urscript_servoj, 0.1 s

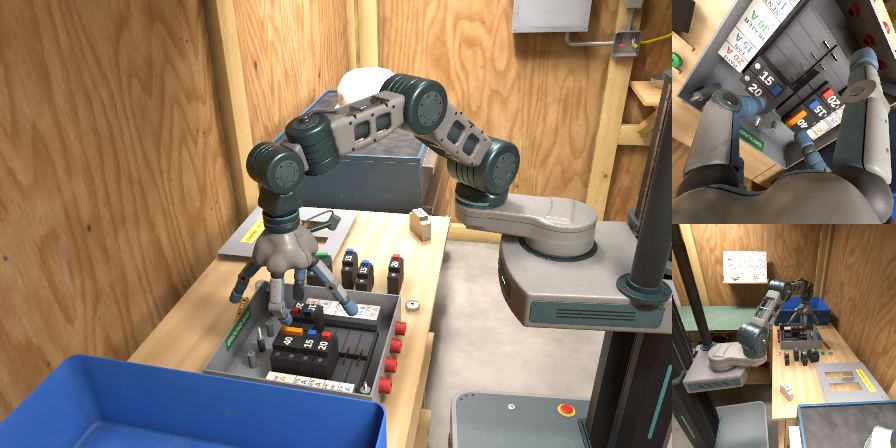R joints 15 -60 43 62 0 76 -40, 565 305 125, 0 0 -100, 9 100 0, 49, tips 0 -34 156, 108 0 151, 0 34 157, -108 0 150. Torso joints 564. Base. Camera 331 1069 704, 17 -87 -47, -99 -16 -6
servoj([0.2590, -1.0484, 0.7422, 1.0843, 0.0033, 1.3179, -0.6946])
rq_move(177)
set_thumb([0.000, -0.034, 0.156])
set_index([0.108, 0.000, 0.151])
set_middle([0.000, 0.034, 0.157])
set_ring([-0.108, 0.000, 0.150])
set_torso([0.564])
set_base([0.000, 0.000, 0.0000])

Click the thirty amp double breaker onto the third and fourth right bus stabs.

servoj([0.4337, -1.1521, 0.6752, 1.2001, -0.0132, 1.2764, -0.7934])
rq_move(170)
set_thumb([0.000, -0.036, 0.157])
set_index([0.118, 0.000, 0.144])
set_middle([0.000, 0.036, 0.158])
set_ring([-0.123, 0.000, 0.139])
set_torso([0.562])
set_base([0.000, 0.000, -0.0006])
